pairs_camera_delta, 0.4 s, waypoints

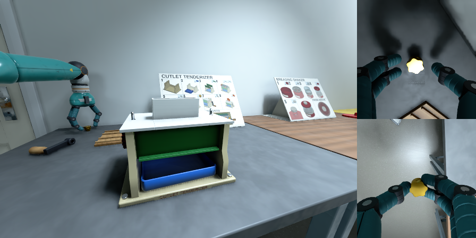R 347 -34 78, 0 97 23, -13 -23 96, 14, tips 0 -16 144, 12 15 146, -12 16 146. L -418 28 548, 0 97 25, 51 -21 84, 45, tips 0 32 146, 12 -30 146, -12 -31 147. Base. Head 29 14. Camera 188, 0 -97 -24

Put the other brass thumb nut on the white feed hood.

R: position x=+0 y=+0 z=+0 grip=-14 thumb thumb_x=+0 thumb_y=+23 thumb_z=-11 index index_x=+0 index_y=-18 index_z=-8 middle middle_x=+0 middle_y=-19 middle_z=-8 | L: position x=+0 y=+9 z=+2 rotation rx=+0.1 ry=+0.0 rz=+0.0 grip=-2 thumb thumb_x=+0 thumb_y=-2 thumb_z=+0 index index_x=+0 index_y=+2 index_z=+0 middle middle_x=+0 middle_y=+3 middle_z=+0 | base forward=+0 left=+0 turn_left=+0.0
